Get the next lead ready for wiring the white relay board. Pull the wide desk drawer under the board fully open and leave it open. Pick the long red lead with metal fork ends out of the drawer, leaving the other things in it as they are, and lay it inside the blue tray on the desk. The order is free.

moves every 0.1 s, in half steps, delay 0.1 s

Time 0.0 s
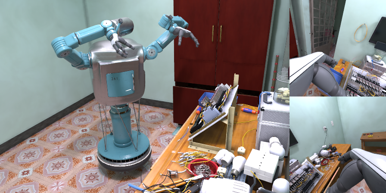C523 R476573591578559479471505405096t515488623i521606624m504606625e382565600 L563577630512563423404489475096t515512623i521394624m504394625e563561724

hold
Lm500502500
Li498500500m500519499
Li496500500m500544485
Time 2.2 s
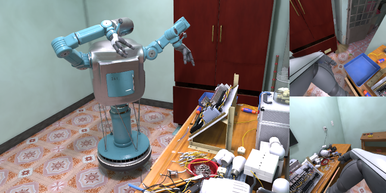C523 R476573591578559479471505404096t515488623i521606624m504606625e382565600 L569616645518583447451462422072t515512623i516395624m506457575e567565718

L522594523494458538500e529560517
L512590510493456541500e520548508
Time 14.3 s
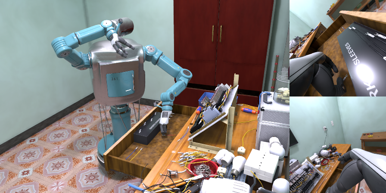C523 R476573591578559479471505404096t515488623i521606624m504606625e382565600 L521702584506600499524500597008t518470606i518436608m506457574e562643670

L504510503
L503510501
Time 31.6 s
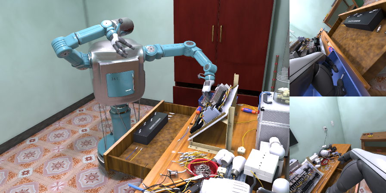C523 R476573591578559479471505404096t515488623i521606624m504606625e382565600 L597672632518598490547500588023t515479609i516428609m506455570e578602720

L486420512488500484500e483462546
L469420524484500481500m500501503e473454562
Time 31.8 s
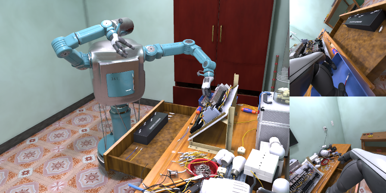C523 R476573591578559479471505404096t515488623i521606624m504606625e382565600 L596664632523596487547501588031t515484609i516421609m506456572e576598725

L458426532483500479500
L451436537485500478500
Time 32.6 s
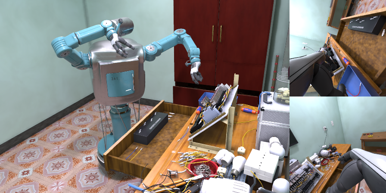C523 R476573591578559479471505404096t515488623i521606624m504606625e382565600 L584644641541587473548505588032t516485609i516421609m506456574e565584741

hold
hold
hold
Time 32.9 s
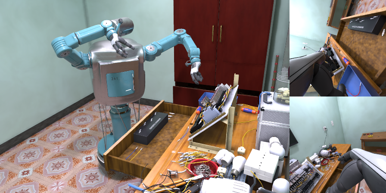C523 R476573591578559479471505404096t515488623i521606624m504606625e382565600 L584644640541587473548505588032t516485609i516421609m506456574e565584741

L501500502
hold
hold
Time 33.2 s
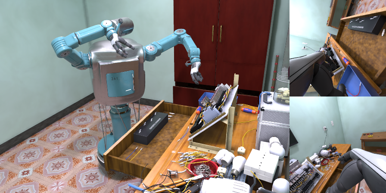C523 R476573591578559479471505404096t515488623i521606624m504606625e382565600 L584644641541587473548505588032t516485609i516421609m506456574e565584742

hold
hold
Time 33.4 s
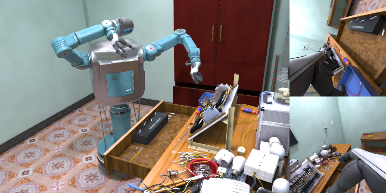C523 R476573591578559479471505404096t515488623i521606624m504606625e382565600 L584644641541587473548505588032t516485609i516421609m506456574e565584742

hold
hold
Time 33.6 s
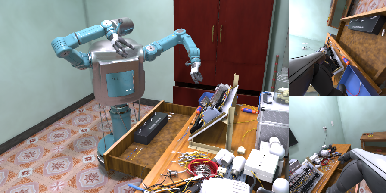C523 R476573591578559479471505404096t515488623i521606624m504606625e382565600 L584644641541587473548505588032t516485609i516421609m506456574e565584742

hold
hold
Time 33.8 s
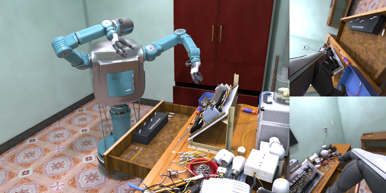C523 R476573591578559479471505404096t515488623i521606624m504606625e382565600 L584644641541587473548505588032t516485609i516421609m506456574e565584742

hold
hold
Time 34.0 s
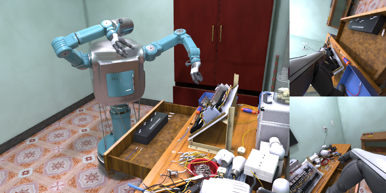C523 R476573591578559479471505404096t515488623i521606624m504606625e382565600 L584644641541587473548505588032t516485609i516421609m506456574e565584742

done
